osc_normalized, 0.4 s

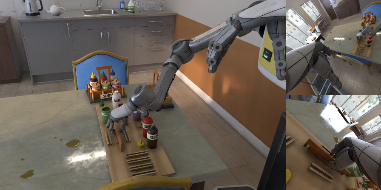R 727 -141 55, 10 -19 -98, 98 19 6, 16, tips 16 34 135, 26 67 135, 7 67 135, -11 44 71. L 454 400 589, 0 0 -100, -91 42 0, 104, tips 9 10 133, 25 -112 135, 7 -113 135, -11 -113 131. Base. Camera 694 829 763, -8 -88 -47, -100 8 1

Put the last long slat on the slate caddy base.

[0.000, 0.000, 0.000, 0.000, 0.000, 0.000, 0.95, 0.006, 0.053, 0.000, 0.003, -0.048, 0.001, 0.000, -0.049, 0.002, 0.000, 0.000, 0.000, 0.000, 0.000, 0.000, 0.000, 0.000, 0.000, -1.00, 0.000, 0.000, 0.000, 0.000, 0.000, 0.000, 0.000, 0.000, 0.000, 0.000, 0.000, 0.000, 0.000, 0.000, 0.000]
